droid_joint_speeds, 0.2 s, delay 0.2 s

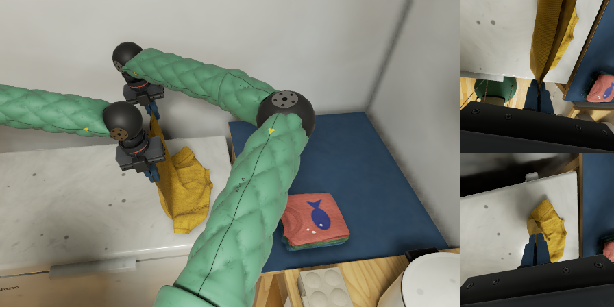R joints 97 29 -101 83 -91 92 -133, 902 -148 222, 1 -20 -98, 10 -97 20, 3. L joints 99 17 -101 108 -87 68 97, 651 -173 221, 3 -20 -98, 11 -97 21, 3. Torso joints 745. Camera 49 -334 945, 69 -5 -73, -4 -100 3

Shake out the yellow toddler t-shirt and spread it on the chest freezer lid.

[0.00, 0.00, 0.00, 0.00, 0.00, 0.00, 0.00, 1.00, 0.27, -0.08, -0.29, 0.00, 0.21, -0.29, -0.04, 1.00, 0.001]
